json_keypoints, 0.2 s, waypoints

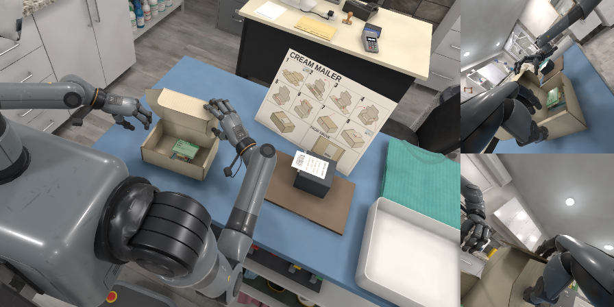R 588 -123 1039, 51 73 -45, 26 37 89, 70, tips 16 8 124, 28 93 125, 6 97 124, -16 90 121. L 511 100 985, 25 -29 -92, -29 89 -36, 35, tips 17 -21 124, 26 -72 125, 6 -72 125, -13 -40 68. Base. Camera -105 -315 1767, 62 10 -78, 31 -94 12
{"right": {"points": [526.6, -210.9, 1093.1, 575.7, -139.6, 998.5, 599.6, -106.4, 1079.2], "thumb": [16.1, 7.7, 123.7], "index": [27.8, 92.6, 124.9], "middle": [5.6, 96.7, 124.5], "ring": [-16.5, 90.2, 120.6]}, "left": {"points": [481.4, 135.4, 1095.8, 502.8, 124.6, 975.1, 518.9, 76.1, 994.7], "thumb": [16.8, -21.1, 123.7], "index": [25.8, -72.2, 124.8], "middle": [5.6, -72.4, 124.6], "ring": [-13.1, -40.1, 67.8]}, "base": [0.0, 0.0, 0.000]}

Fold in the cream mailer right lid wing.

{"right": {"points": [528.0, -210.2, 1089.8, 578.6, -137.0, 1000.8, 599.3, -108.8, 1068.0], "thumb": [16.9, 10.6, 123.8], "index": [27.8, 88.1, 125.4], "middle": [5.6, 91.4, 125.0], "ring": [-16.4, 88.5, 121.2]}, "left": {"points": [484.5, 177.3, 1109.6, 502.6, 150.6, 990.9, 524.7, 107.6, 1016.5], "thumb": [16.7, -20.6, 123.1], "index": [25.4, -71.6, 124.8], "ring": [-13.0, -40.0, 67.6]}}
